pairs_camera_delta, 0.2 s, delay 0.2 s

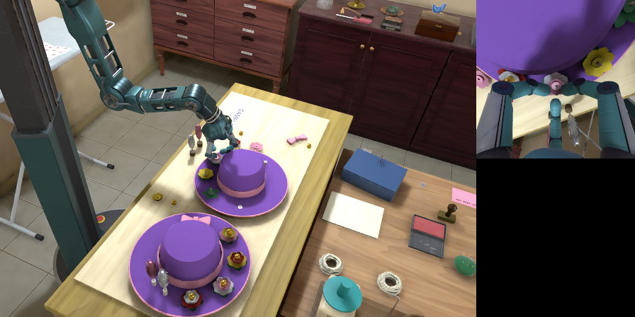R -73 -16 1383, -5 73 68, -99 3 -10, 20, tips 0 -18 136, 16 9 137, -16 9 137. Base. Camera 1001, 5 -73 -68

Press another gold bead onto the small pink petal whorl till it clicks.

position x=+0 y=-10 z=-9 rotation rx=+0.1 ry=-0.1 rz=+0.1 grip=-1 thumb thumb_x=+0 thumb_y=+1 thumb_z=+0 index index_x=+0 index_y=+0 index_z=+0 middle middle_x=+1 middle_y=+0 middle_z=+0 | base forward=+0 left=+0 turn_left=+0.0
